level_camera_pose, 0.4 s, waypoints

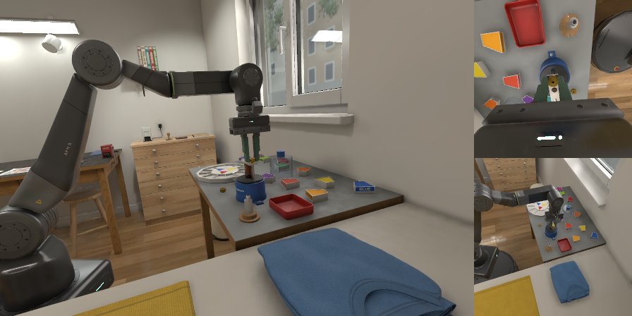R 33 142 666, 0 100 0, -95 0 -30, 19. Camera 280, -2 21 98, 100 8 0
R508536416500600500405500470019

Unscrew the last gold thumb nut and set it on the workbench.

R508536416500600500464500407000
